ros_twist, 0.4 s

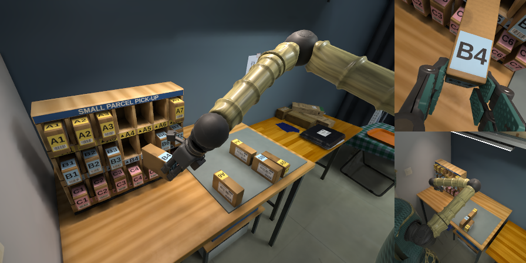R 732 90 220, 55 1 -83, 2 -100 0, 42. Base. Camera 393 433 649, 51 -69 -51, -79 -61 4

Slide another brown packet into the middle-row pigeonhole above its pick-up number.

twist: {linear: {x: 0.049, y: 0.167, z: 0.017}, angular: {x: -0.01, y: 0.03, z: -0.68}}
gripper: {position: 0.038}
cmd_vel: {linear: {x: 0.000, y: 0.000}, angular: {z: 0.000}}
